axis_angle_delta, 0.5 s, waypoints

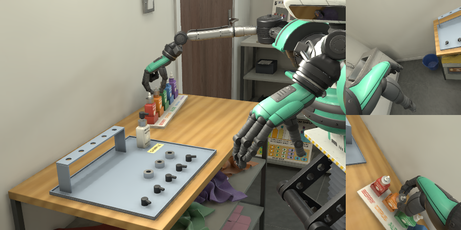R 467 -607 114, -1 0 -100, 99 -10 -1, 22, tips 14 28 124, 24 64 125, 7 66 125, -10 43 56, -22 41 51. L 370 364 274, 0 0 -100, -100 0 0, 96, tips 15 12 123, 21 -106 124, 4 -106 125, -13 -107 122, -28 -104 102. Base. Camera 653 1094 636, -14 -93 -34, -99 16 -3

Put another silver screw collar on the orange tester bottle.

right position: -0.1 0.0 0.0; rotation: -0.01 -0.01 -1.00 53.6; gripper: 0.7; thumb: 0.2 1.5 -0.4; index: -0.1 -0.5 -0.2; middle: -0.1 -0.8 -0.3; ring: 0.0 0.0 0.0; little: 0.0 0.0 0.0
left position: 0.0 0.0 0.0
base: 0.0 0.0 0.0
